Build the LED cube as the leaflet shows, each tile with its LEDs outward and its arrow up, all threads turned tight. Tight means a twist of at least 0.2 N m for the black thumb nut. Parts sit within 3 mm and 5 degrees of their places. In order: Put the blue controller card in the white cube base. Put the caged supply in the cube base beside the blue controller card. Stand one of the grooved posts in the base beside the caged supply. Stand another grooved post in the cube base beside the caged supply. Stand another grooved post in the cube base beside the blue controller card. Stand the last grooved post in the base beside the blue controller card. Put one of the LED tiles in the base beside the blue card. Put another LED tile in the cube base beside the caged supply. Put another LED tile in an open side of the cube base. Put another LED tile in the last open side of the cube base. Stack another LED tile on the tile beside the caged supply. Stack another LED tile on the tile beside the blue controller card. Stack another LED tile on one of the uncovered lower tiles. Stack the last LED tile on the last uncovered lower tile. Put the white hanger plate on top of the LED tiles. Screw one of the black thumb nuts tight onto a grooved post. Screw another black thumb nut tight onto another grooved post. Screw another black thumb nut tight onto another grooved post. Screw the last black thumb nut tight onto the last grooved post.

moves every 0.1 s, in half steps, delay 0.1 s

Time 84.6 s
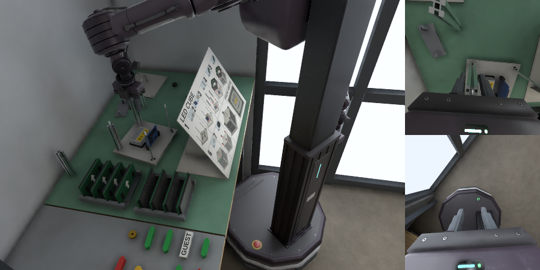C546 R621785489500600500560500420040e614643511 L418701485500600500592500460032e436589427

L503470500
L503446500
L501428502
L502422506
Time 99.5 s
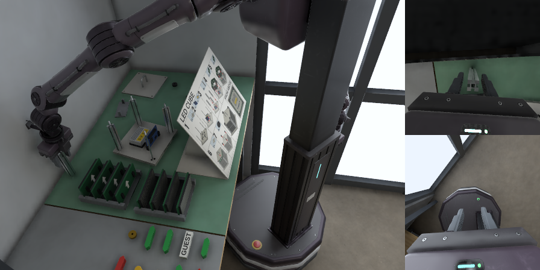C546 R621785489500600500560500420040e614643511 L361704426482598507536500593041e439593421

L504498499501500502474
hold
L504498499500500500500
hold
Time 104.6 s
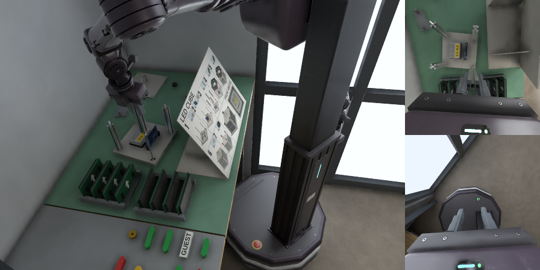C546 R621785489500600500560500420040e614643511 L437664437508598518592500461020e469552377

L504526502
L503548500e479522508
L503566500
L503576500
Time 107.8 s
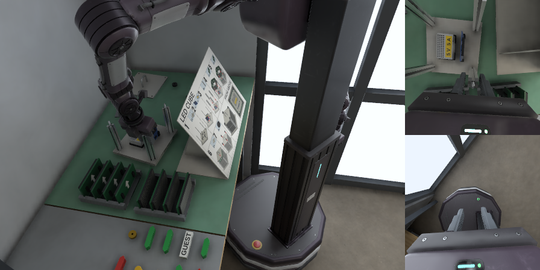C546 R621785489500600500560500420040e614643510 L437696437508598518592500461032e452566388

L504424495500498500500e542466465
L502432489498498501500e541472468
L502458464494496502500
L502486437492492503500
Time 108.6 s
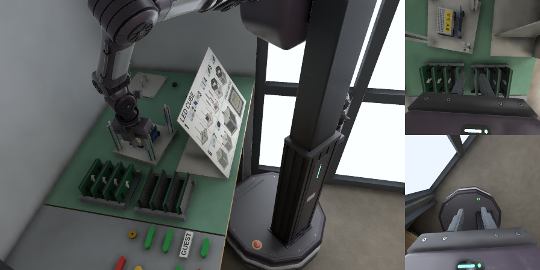C546 R621785489500600500560500420040e614643510 L437686416503600508596500471032e464554379

L502552420488490504500e488518504
Re501500502 L503548439490490503500e483524507
L501538467
L502528486
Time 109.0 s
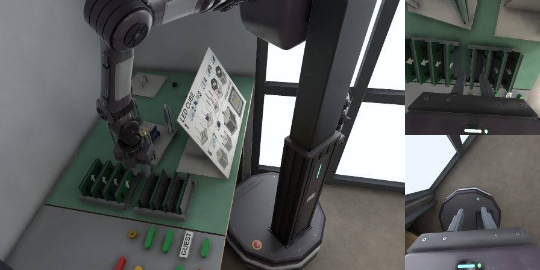C546 R621785489500600500560500420040e614643510 L438698400501600500598500478032e461558381

L502514499
L503502500498500501500
L503498500
hold
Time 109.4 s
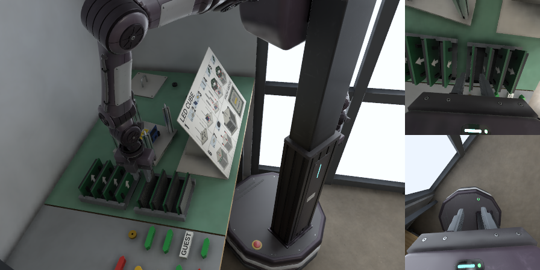C546 R621785489500600500560500420040e614643510 L437701399500600500598500478032e459560383

L503500500500500500491
L501512502
L501526502
L503544500
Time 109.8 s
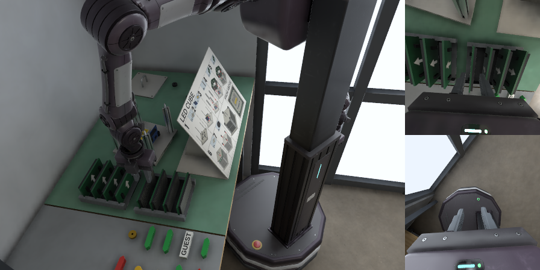C546 R621785489500600500560500420040e614643510 L437703399500600500598500478032e458561383

L503554500
L501544502
L501526502
L503512500
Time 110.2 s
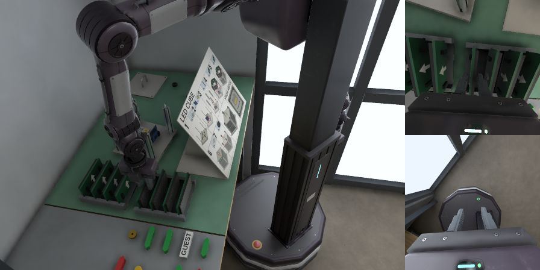C546 R621785489500600500560500420040e614643510 L437713399500600500598500478023e451569389

hold
hold
hold
L503498500500500500477
hold
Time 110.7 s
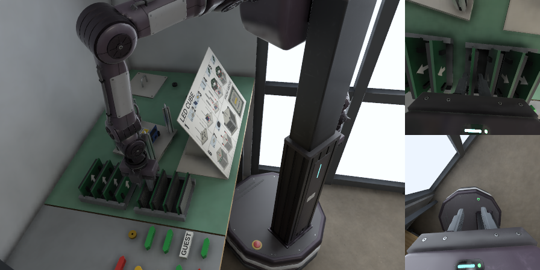C546 R621785489500600500560500420040e614643510 L438714399500600500598500478023e450570391

hold
hold
hold
hold
hold
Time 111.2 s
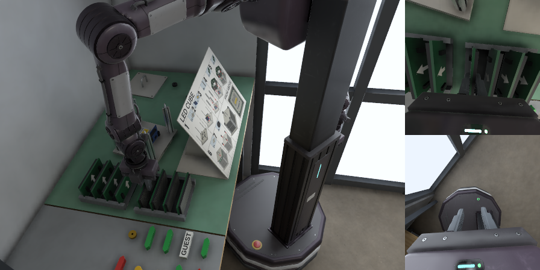C546 R621785489500600500560500420040e614643510 L438714399500600500598500478011e450570391

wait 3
L502486499
L500470500
L502446503
L504426509
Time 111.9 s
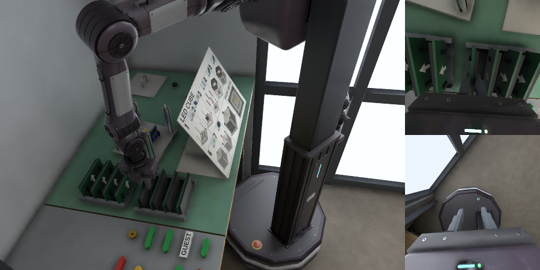C546 R621785489500600500560500420040e614643510 L437711399500600500598500478011e452568389

L506418530500502500500
L511418554500506500500
L513418570500508500500
L510416576502508499500
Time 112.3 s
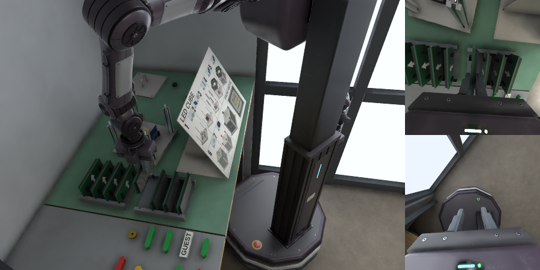C546 R621785489500600500560500420040e614643510 L439694405500600500597500476011e461557381

L511418578502508499500
L514422581500506500500
L515434590500508500500
L516448599500510500500
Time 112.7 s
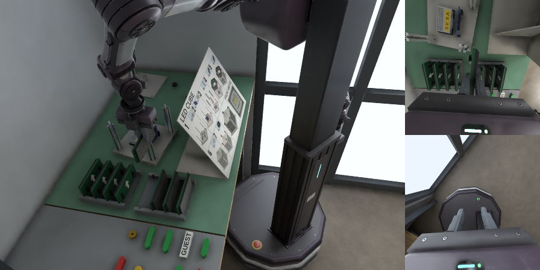C546 R621785489500600500560500420040e614643510 L441676422500600500596501471011e467552378

L515470604500510500500
L514488603500510500500
L513498587500508500500
L512504565500506500500
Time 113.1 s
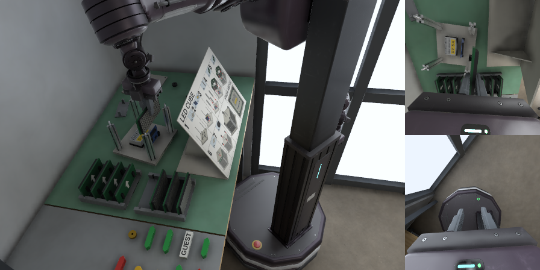C546 R621785489500600500560500420040e614643510 L444669444499600500593501463011e458559384

L510520535
L505536511
L504536499
L503526498
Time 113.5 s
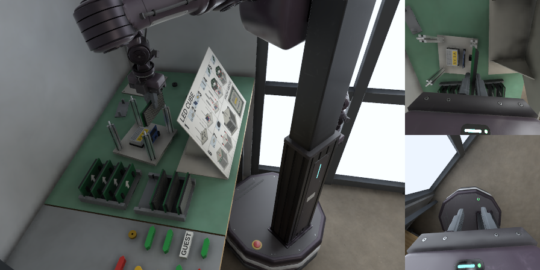C546 R621785489500600500560500420040e614643511 L445673454500600500592500461011e450566391

L503512500
L503502500
hold
hold
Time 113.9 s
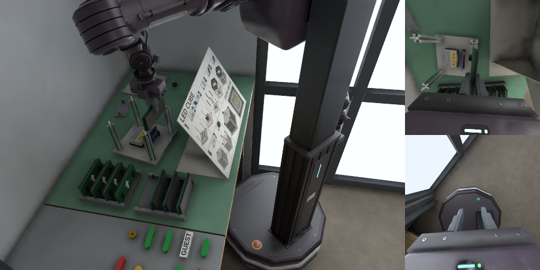C546 R621785489500600500560500420040e614643510 L445677454500600500592500461011e449567392

L502500499
L502502499
L503504500499500498500
L503506500
L503506500
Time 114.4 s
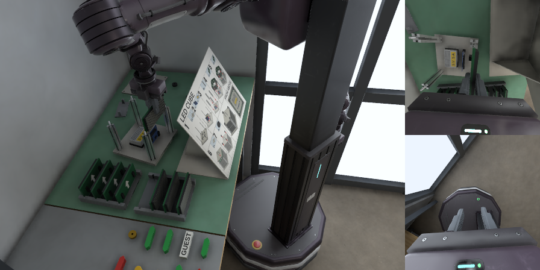C546 R621785489500600500560500420040e614643510 L445678454500600500592500461011e449568392

L504506499
L504504499
L503502500
hold
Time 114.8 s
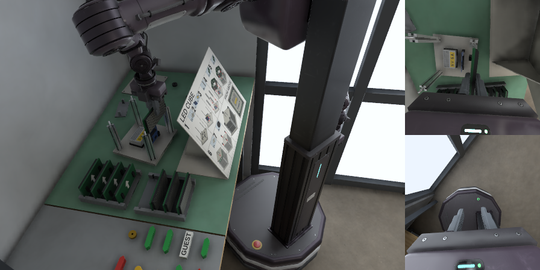C546 R621785489500600500560500420040e614643510 L445680454500600499592499461011e448568393

hold
hold
L502508499
L503522498
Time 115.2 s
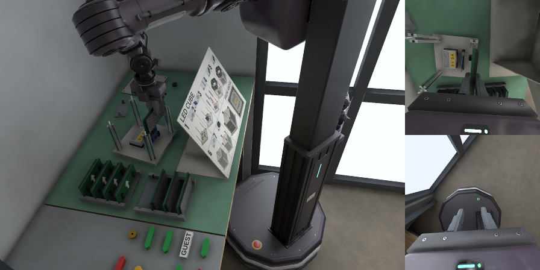C546 R621785489500600500560500420040e614643510 L445680454500600500592499461011e448568393

L504540499
L503558500
L503566500
L504570499
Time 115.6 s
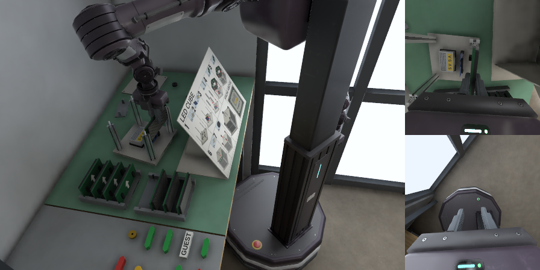C546 R621785489500600500560500420040e614643510 L445691454501600499592499461011e446572396

L502568499
L503564498501500502500
L503550500
L504534499
